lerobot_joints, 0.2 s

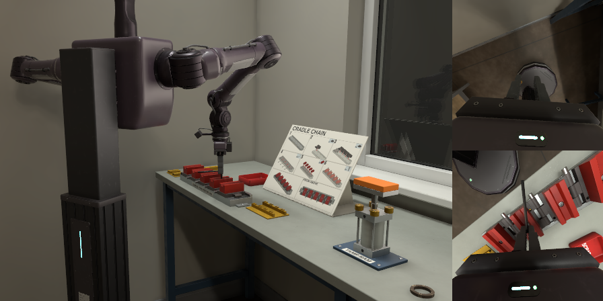R joints 105 26 -130 108 -55 3 -131, 424 -122 102, 0 0 -100, 87 49 0, 4. L joints 79 97 -96 132 -77 -10 -21, 284 369 141, 0 0 -100, 57 -82 0, 26. Torso joints 791. Base. Camera -977 -970 471, 85 50 -17, 51 -86 0
{"right_j1.pos": 104.7, "right_j2.pos": 26.2, "right_j3.pos": -129.5, "right_j4.pos": 108.0, "right_j5.pos": -54.9, "right_j6.pos": 2.6, "right_j7.pos": -131.2, "right_grip.pos": 4, "left_j1.pos": 79.4, "left_j2.pos": 96.8, "left_j3.pos": -96.0, "left_j4.pos": 131.8, "left_j5.pos": -76.9, "left_j6.pos": -10.1, "left_j7.pos": -21.5, "left_grip.pos": 23, "t1.pos": 791.5, "forward.pos": 0.0, "left.pos": 0.0, "turn_left.pos": 0.0}

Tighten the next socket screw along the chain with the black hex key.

{"right_j1.pos": 104.4, "right_j2.pos": 26.1, "right_j3.pos": -129.5, "right_j4.pos": 107.9, "right_j5.pos": -54.9, "right_j6.pos": 2.5, "right_j7.pos": -131.1, "right_grip.pos": 0, "left_j1.pos": 79.4, "left_j2.pos": 96.8, "left_j3.pos": -96.0, "left_j4.pos": 131.7, "left_j5.pos": -76.9, "left_j6.pos": -10.1, "left_j7.pos": -21.5, "left_grip.pos": 23, "t1.pos": 791.4, "forward.pos": -0.1, "left.pos": -0.2, "turn_left.pos": 0.0}
